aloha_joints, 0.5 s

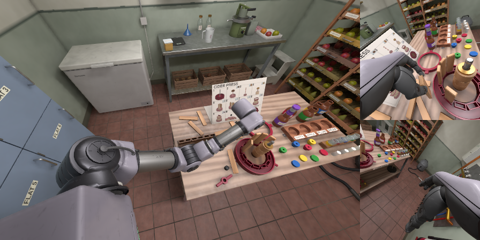R joints 32 93 125 89 -85 35, 423 -451 501, 0 0 -100, 100 0 0, 96, tips 15 -12 123, 26 105 124, 5 106 125, -16 106 122, -40 102 103. L joints 42 -3 77 -5 -81 30, 693 241 212, 8 -26 -96, -91 -41 3, 14, tips 15 -26 124, 22 -65 125, 5 -45 63, -12 -43 56, -28 -40 51. Torso joints 785. Base. Head 65 54. Camera 190 66 789, 24 53 -81, 91 -42 0
[0.731, -0.050, 1.352, -0.084, -1.422, 0.521, 0.15, 0.015, -0.026, 0.124, 0.022, -0.065, 0.125, 0.005, -0.045, 0.063, -0.012, -0.043, 0.056, -0.028, -0.040, 0.051, 0.560, 1.617, 2.181, 1.559, -1.475, 0.612, 1.00, 0.015, -0.012, 0.123, 0.026, 0.105, 0.124, 0.005, 0.106, 0.125, -0.016, 0.106, 0.122, -0.040, 0.102, 0.103, 0.785, 0.000, 0.000, 0.000, 1.142, 0.946]

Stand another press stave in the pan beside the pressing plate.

[0.773, -0.158, 1.206, -0.266, -1.330, 0.650, 0.00, 0.017, -0.030, 0.124, 0.022, -0.061, 0.124, 0.005, -0.045, 0.063, -0.012, -0.042, 0.058, -0.028, -0.040, 0.053, 0.560, 1.616, 2.181, 1.559, -1.475, 0.612, 1.00, 0.015, -0.012, 0.123, 0.026, 0.105, 0.124, 0.005, 0.106, 0.125, -0.016, 0.106, 0.122, -0.040, 0.102, 0.103, 0.785, 0.000, 0.000, 0.000, 1.142, 0.946]
